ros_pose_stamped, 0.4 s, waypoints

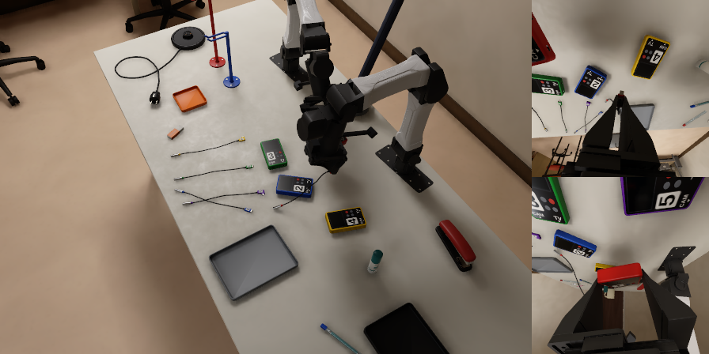R 241 82 139, 10 60 -80, -99 -4 -16, 64. L 337 259 160, 20 1 -98, 35 93 8, 10. Camera 931 793 1178, -33 -49 -80, -82 58 -1
right_pose: {position: {x: 0.2408, y: 0.0818, z: 0.1392}, orientation: {x: -0.700, y: 0.639, z: 0.173, w: 0.269}}
right_gripper: {position: 0.0645}
left_pose: {position: {x: 0.3375, y: 0.2591, z: 0.1597}, orientation: {x: 0.182, y: 0.978, z: 0.025, w: 0.095}}
left_gripper: {position: 0.0100}

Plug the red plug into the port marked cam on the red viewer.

right_pose: {position: {x: 0.2340, y: 0.0083, z: 0.2105}, orientation: {x: -0.599, y: 0.713, z: 0.051, w: 0.360}}
right_gripper: {position: 0.0545}
left_pose: {position: {x: 0.3248, y: 0.2270, z: 0.2495}, orientation: {x: 0.044, y: 0.976, z: -0.065, w: 0.204}}
left_gripper: {position: 0.0001}
